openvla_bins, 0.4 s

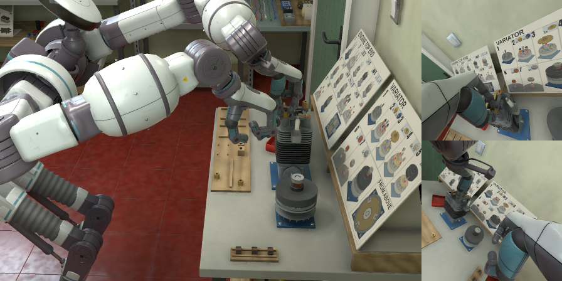R 99 3 1227, 1 87 50, 96 -16 25, 9, tips 24 37 133, 26 79 135, 9 54 93. L 210 -91 1477, 5 85 52, -85 31 -43, 0, tips 18 -45 153, 30 -73 155, 9 -56 87. Base. Camera 896, -1 -87 -49

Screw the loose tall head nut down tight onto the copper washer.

128 128 128 128 128 128 19 128 128 128 128 128 128 128 128 128 128 128 128 128 128 128 13 129 136 129 127 120 129 128 128 128 128 128 128
